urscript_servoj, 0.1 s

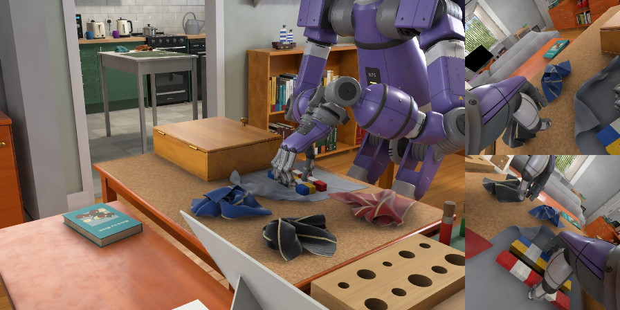R joints 34 10 -57 115 -17 -92 55, 372 35 803, 0 0 -100, 100 0 0, 81, tips 15 -1 124, 21 94 125, 4 95 125, -12 94 121. L joints 39 30 -24 116 22 -80 24, 490 163 863, 0 0 -100, -99 17 0, 26, tips 15 -26 124, 21 -67 126, 4 -68 126, -12 -68 121. Torso joints 453. Base. Camera 1189 924 1239, -54 -79 -30, -83 56 -1
servoj([0.5972, 0.1719, -0.9922, 2.0089, -0.2883, -1.6116, 0.9595]) # right
rq_move(40) # right
set_thumb([0.015, -0.001, 0.124]) # right
set_index([0.021, 0.094, 0.125]) # right
set_middle([0.004, 0.095, 0.125]) # right
set_ring([-0.012, 0.094, 0.121]) # right
servoj([0.6852, 0.5306, -0.4135, 2.0193, 0.3871, -1.4025, 0.4137]) # left
rq_move(185) # left
set_thumb([0.015, -0.026, 0.124]) # left
set_index([0.021, -0.067, 0.126]) # left
set_middle([0.004, -0.068, 0.126]) # left
set_ring([-0.012, -0.068, 0.121]) # left
set_torso([0.453])
set_base([0.000, 0.000, 0.0000])

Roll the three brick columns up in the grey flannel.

rq_move(95) # right
set_thumb([0.015, 0.011, 0.124]) # right
set_index([0.021, 0.083, 0.125]) # right
set_middle([0.004, 0.082, 0.126]) # right
set_ring([-0.012, 0.082, 0.121]) # right
set_index([0.021, -0.068, 0.126]) # left
set_middle([0.004, -0.067, 0.126]) # left
